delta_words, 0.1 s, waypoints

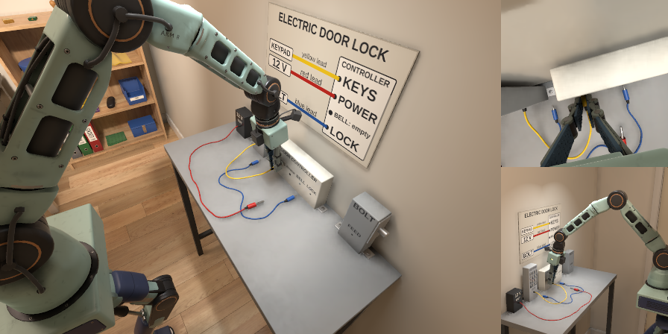R 81 552 593, 19 98 12, 53 0 -85, 11. Base. Camera 615, 0 69 72, 100 0 0

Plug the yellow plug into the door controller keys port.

R right 9 away 5 tipaway 1 tipright 1 close 11 B500500500
